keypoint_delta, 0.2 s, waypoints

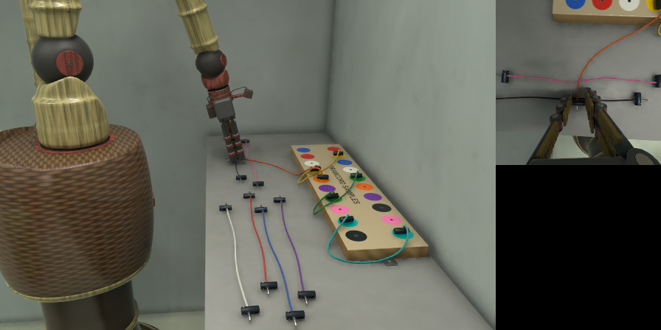R -37 444 1200, 23 97 5, 18 1 -98, 28. Base. Camera 475, 0 37 93, 100 0 0

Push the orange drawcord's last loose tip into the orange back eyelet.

R494485499511497497510497506 B500500500
